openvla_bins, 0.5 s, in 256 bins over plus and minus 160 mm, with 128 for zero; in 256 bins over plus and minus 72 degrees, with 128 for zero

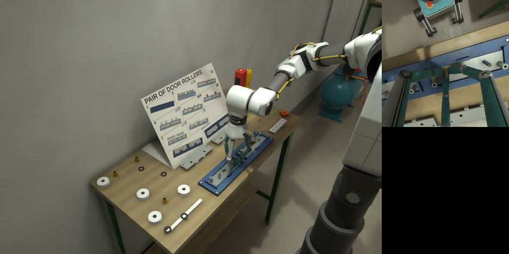R 164 141 1101, 1 80 60, -100 3 -2, 7, tips 0 -7 199, 10 6 199, -9 6 199. Base. Camera 801, -1 -80 -60

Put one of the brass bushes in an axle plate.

128 129 128 128 128 128 22 128 120 130 140 134 132 117 134 131 128 128 128
